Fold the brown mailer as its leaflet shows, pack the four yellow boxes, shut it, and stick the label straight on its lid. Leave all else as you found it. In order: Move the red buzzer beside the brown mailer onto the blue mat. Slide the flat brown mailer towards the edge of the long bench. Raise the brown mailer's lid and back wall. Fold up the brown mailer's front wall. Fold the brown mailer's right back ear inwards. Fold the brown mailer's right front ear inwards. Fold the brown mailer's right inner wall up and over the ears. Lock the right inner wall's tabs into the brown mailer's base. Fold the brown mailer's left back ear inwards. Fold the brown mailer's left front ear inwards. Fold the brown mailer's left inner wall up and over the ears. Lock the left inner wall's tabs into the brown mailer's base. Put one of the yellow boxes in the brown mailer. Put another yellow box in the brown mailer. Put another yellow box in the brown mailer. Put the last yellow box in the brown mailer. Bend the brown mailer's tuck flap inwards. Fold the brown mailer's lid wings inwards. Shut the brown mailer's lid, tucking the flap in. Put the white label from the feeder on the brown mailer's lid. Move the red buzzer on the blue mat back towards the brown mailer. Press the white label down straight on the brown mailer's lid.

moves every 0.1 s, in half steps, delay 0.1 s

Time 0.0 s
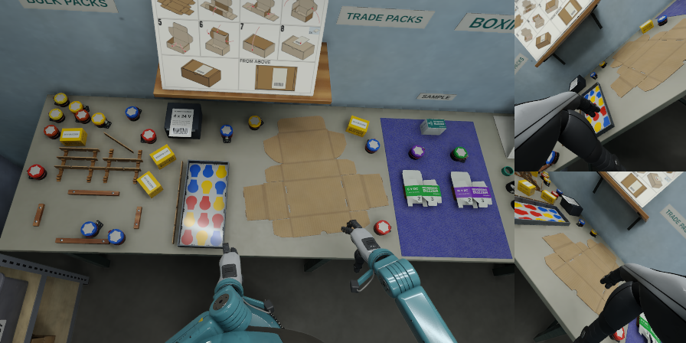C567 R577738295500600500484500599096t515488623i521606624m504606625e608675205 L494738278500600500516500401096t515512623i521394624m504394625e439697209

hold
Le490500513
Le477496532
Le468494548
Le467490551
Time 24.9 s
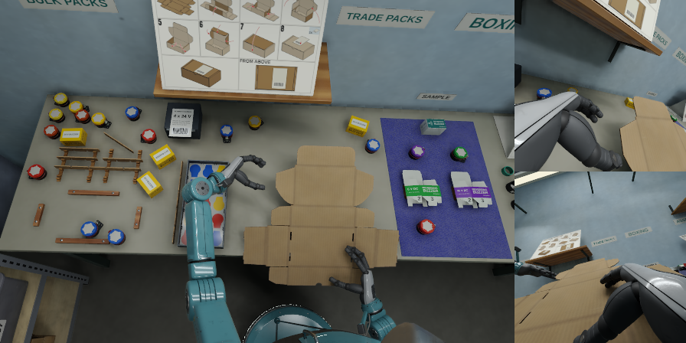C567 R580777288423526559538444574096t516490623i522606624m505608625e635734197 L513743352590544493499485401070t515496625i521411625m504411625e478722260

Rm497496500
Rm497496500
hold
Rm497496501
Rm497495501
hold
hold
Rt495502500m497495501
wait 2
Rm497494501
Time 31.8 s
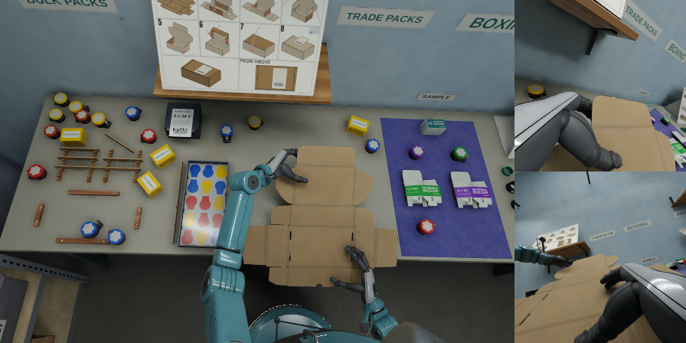C567 R580776289423531556538452579096t515491622i522606624m505606625e637733195 L547740357589544491498485401070t515496625i521411625m504411625e488720266

R500502504470498501500 L499482480
R500502504470498501500 L500482478497504501500
R499504504467498502500t498501500m495498501 L500482478497504503500
R500504504467498502500 L500480478
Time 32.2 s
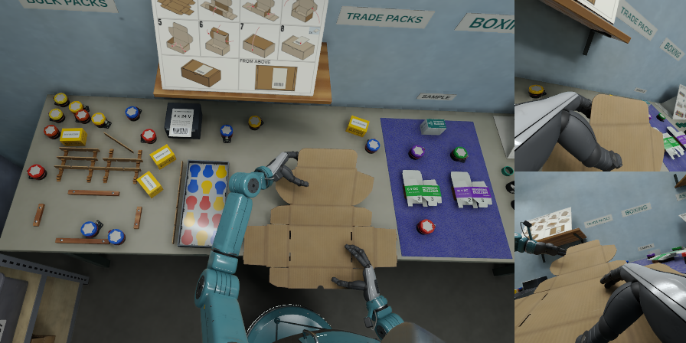C567 R580775289423540549538468587096t513492622i522606624m506606625e639731190 L546737352588545489496483402070t515496625i521410625m504411625e485721264

R500506504466498504500t500501500m494498501 L500474472497504501500
R500508504466500504500m493498501 L500470463497506503500i501501500
R499508504466500504500t501500500 L497468458
R499510504467498502500 L499466454499504504500
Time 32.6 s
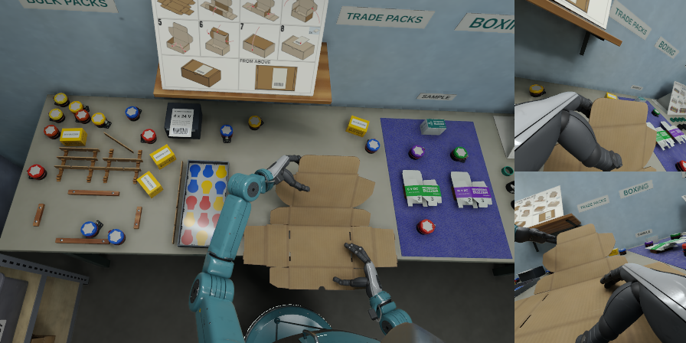C567 R581774290422547540538486591096t514492622i522606624m506605625e637731188 L546731346587547485494480402070t515496625i521410625m504411625e481722262

R499510502471498501500m493499501 L499464444499506504500i500501500
R498514499476500501500t500497501m492500501 L500462431499508504500
R498516499480500501500t501496501m491500501 L498466418499508504500
Rm491501501 L498470409499508504500i500502500
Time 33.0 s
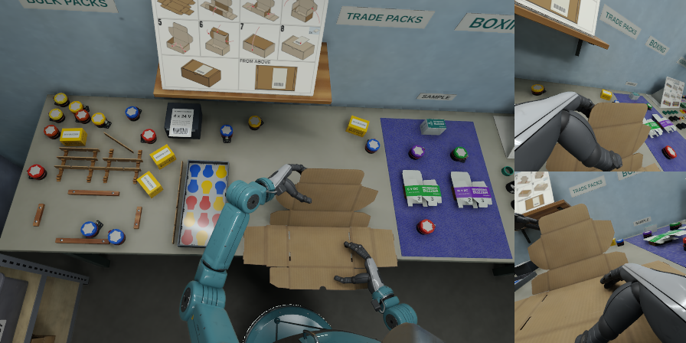C567 R581773291421552534538499592096t514491623i522606624m507604625e634731187 L546724334585549482491480403071t515496625i521410625m504411625e475724257

R497520497t501499500m490501501 L499478405501510503500
R497520497488498502500t500499500m490502500 L497484404501514503500
Rm489503500 L496496402499518502500m500501500
L494506403497522501500i500500501m500502500
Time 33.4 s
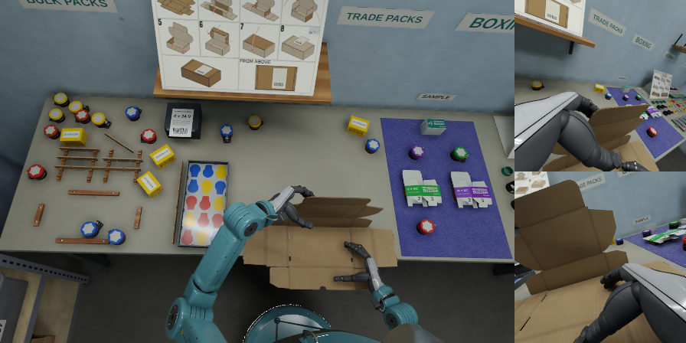C567 R581772291421552533539500592096t515488623i522606624m507604626e633731187 L545719314583552477485480403071t515496625i521411625m504409625e468726247

Rm488503500 L493518405498526499500i500499500
Rm487503500 L493526409500526500500
L495532421500522500500m500503500
Rm487504500 L496534434498518499500
